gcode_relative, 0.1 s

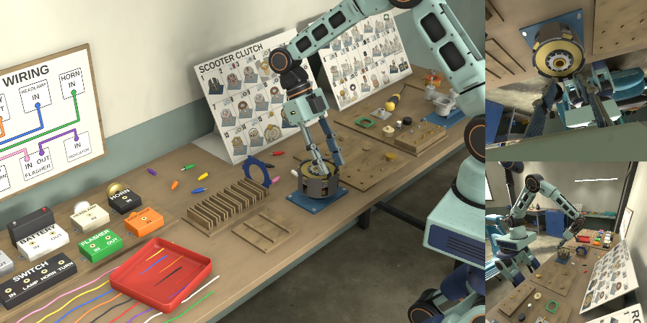R 406 30 941, -55 10 -83, -17 -99 0, 50. Base. Camera -227 1211 1778, 52 -67 -53, -80 -60 -2

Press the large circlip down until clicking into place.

G91 G1 X-1.1 Y0.8 Z-2.6 A-0.1 B-0.2 C0.0 S50.1
